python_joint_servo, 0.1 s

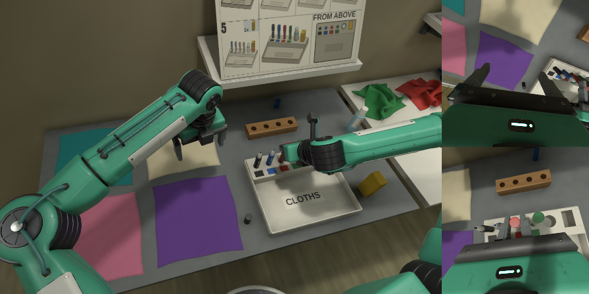R joints 120 57 -122 135 -126 73 -85, 541 -264 927, 64 -11 -76, -17 -99 0, 20. L joints 102 17 -86 87 101 -98 71, 591 11 1008, 0 0 -100, 0 -100 0, 110. Torso joints 517. Base. Camera 220 166 1601, 49 -29 -82, -43 -90 6
right.servo_j([2.087, 0.993, -2.127, 2.351, -2.192, 1.278, -1.488])
right.gripper.move(0.020)
left.servo_j([1.782, 0.301, -1.498, 1.515, 1.766, -1.716, 1.236])
left.gripper.move(0.110)
torso.move(0.517)
base.move(0.000, 0.000, 0.000)

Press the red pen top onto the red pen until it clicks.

right.servo_j([2.097, 0.994, -2.118, 2.352, -2.166, 1.285, -1.498])
right.gripper.move(0.000)
left.servo_j([1.784, 0.302, -1.497, 1.517, 1.767, -1.717, 1.237])
